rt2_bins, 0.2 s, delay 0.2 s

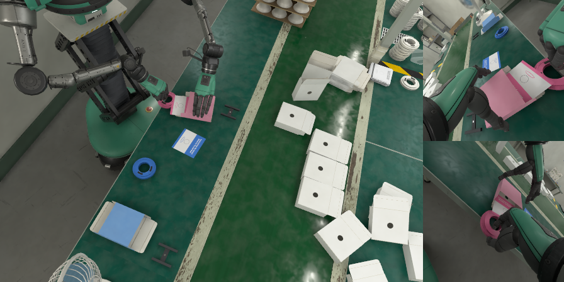R 391 7 15, 0 0 -100, 86 50 0, 7, tips 15 31 124, 16 63 125, 7 44 64, -10 41 57, -21 40 52. L 554 89 55, 1 -5 -100, -49 87 -5, 96, tips 15 25 116, 21 -118 119, 4 -119 118, -12 -120 114, -28 -116 94. Base. Camera 1061 -484 1039, -30 41 -86, 74 67 6

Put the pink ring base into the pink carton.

0 128 128 128 128 128 128 255 128 128 128 128 128 128 128 128 127 128 129 127 128 129 127 128 128 125 128 128 128 2 128 123 131 128 139 135 128 134 132 128 133 131 128 133 132 128 128 128
